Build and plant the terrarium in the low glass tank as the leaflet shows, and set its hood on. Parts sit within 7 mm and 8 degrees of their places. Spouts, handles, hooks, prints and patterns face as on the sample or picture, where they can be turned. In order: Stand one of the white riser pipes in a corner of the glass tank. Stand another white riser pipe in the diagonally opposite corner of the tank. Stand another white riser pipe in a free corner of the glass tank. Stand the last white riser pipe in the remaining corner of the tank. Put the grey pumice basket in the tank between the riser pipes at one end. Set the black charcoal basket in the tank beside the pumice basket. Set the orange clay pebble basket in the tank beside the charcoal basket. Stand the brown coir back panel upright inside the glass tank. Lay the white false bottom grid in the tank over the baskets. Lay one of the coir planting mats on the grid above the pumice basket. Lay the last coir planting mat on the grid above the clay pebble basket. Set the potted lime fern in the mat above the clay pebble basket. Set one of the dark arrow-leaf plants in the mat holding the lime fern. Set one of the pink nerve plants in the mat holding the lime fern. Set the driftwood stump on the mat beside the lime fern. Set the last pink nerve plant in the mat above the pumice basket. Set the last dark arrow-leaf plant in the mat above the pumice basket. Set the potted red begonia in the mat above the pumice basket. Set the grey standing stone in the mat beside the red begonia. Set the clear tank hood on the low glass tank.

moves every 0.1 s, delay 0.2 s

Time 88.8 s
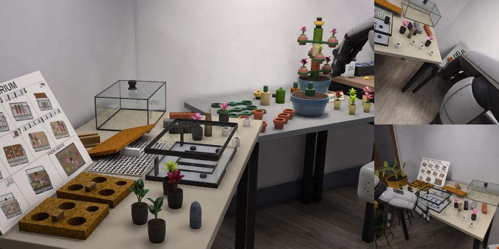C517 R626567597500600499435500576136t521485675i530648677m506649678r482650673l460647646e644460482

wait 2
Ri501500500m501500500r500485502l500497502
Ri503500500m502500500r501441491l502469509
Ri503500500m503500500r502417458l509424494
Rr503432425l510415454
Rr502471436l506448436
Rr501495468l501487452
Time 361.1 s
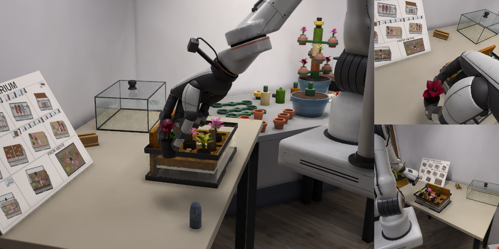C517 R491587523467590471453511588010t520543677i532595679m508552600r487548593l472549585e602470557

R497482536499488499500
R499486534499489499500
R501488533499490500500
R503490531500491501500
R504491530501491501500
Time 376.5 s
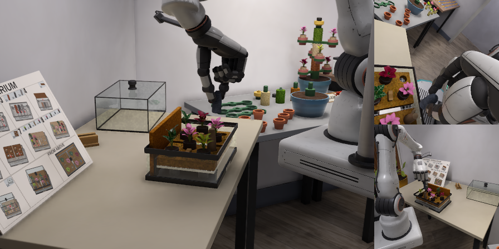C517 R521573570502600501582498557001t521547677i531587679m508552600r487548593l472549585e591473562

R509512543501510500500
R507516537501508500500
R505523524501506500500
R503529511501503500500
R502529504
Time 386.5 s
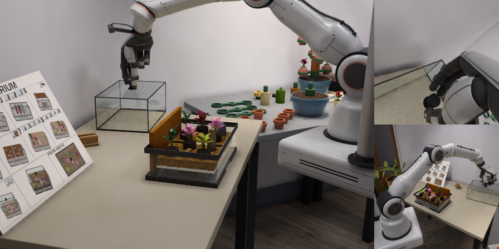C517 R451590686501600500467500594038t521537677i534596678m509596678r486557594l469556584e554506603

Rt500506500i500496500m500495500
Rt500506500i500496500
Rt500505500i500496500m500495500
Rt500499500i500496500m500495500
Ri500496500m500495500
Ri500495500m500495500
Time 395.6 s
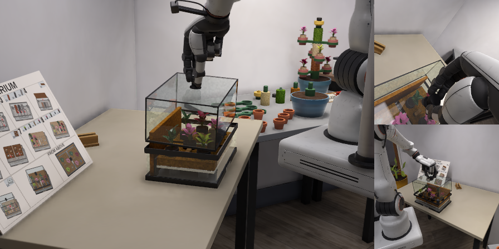C517 R506564576496600508478491597020t521544676i534584678m508586678r486561579l469559572e615469566

R503501498
R503499497
R503499497
R502499499499500500500
R501500501498500499500
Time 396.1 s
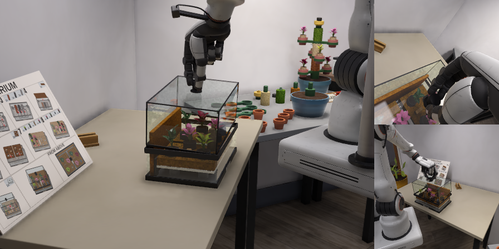C517 R507566575496600508478491597020t521544676i534584678m508586678r486561579l469559572e615469566

R499501502498500498500
R499502503498500498500
R499502503498500499500
R499502504498500499500
R499502504498500499500
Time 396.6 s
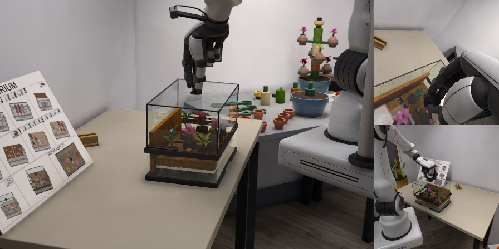C517 R506567575498600505478495597019t521544676i534585678m508586678r486561579l469559572e614469565

R499501503
R499499502
R500499501500500500500
hold
hold
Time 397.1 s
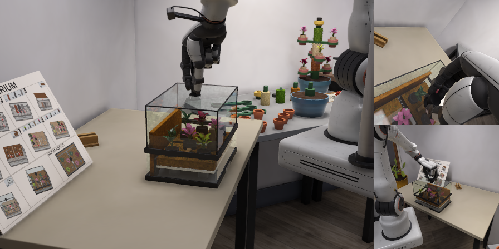C517 R505569576499600502478498598019t521544676i534585678m508586678r486561579l469559572e613469565

R501498501
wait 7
R501499500t502517495i498491497m500491496
Rt500505499i500497499m500497499
Rt500499500i500501500m500501500r501500500l499500500
Rt500499500i500501500m500501500
Rt500498500i500502500m500502500
Rt500498500i500502500m500502500r499500500l501500500
Rt500494500i500508500m500507500r499499502l501500502
Rt501494500i500509500m500509500r499499505l502496504
Rt501496500m500507500r500498505l501499506
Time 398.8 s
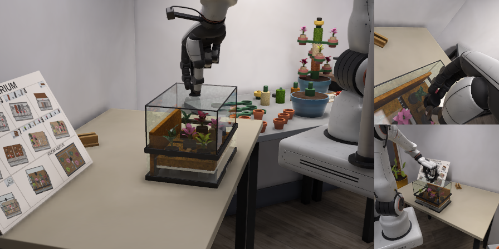C517 R505569576499600502478498598027t520541677i534588678m508589678r486561579l468559572e612469565

Rr500498509l501498508
Rm501500500r500499506l501499506
Rr500501505l501498504
Rr500500503l501500502
Rl501500502
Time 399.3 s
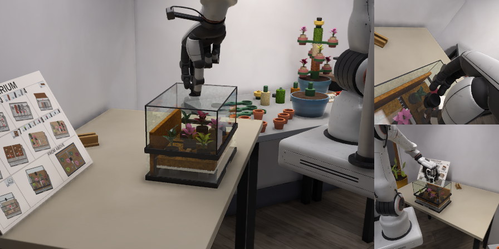C517 R505569576499600502478498598040t521536677i534596678m509597678r486558590l469556582e612469565

Rr500499502
R501498501r500499502l500500501
R501491501
R501481501
R502472501
R503465501
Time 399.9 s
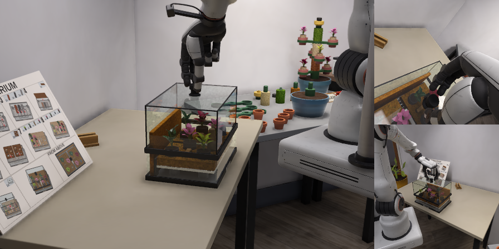C517 R505566576499600502478498598040t521536677i534596678m509597678r486557594l470556585e613469565

R506459501
R510456502
R517459504
R524466505
R530482506
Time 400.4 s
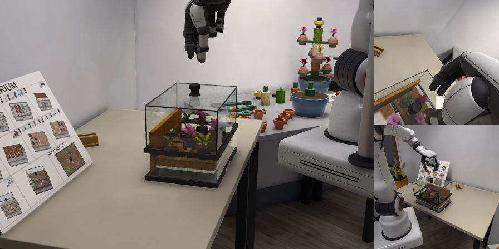C517 R509545577499600502478497598040t521536677i534596678m509597678r486557594l470556585e620469567

R530496506
R521507505
R510511503
R504508501
hold
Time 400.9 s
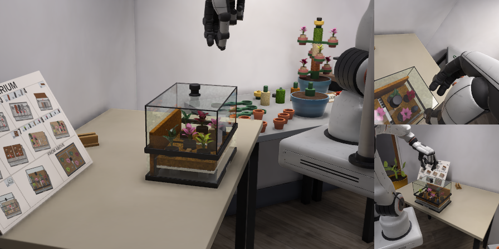C517 R521540579499600502478498598040t521536677i534596678m509597678r486557594l470556585e635471571

hold
hold
hold
hold
hold
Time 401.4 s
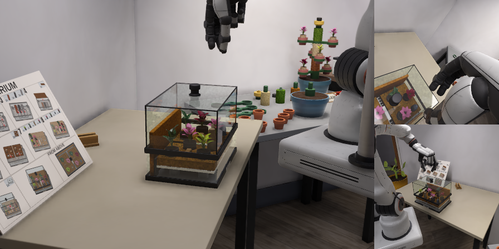C517 R522541579499600502478498598040t521536677i534596678m509597678r486557594l470556585e635471571

hold
hold
hold
hold
hold
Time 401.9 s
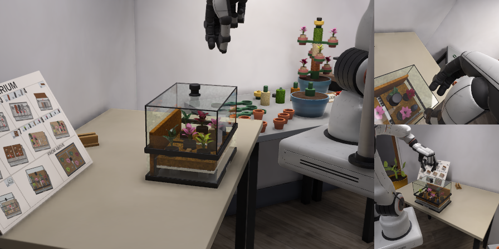C517 R522541579499600502478498598040t521536677i534596678m509597678r486557594l470556585e635471571

done
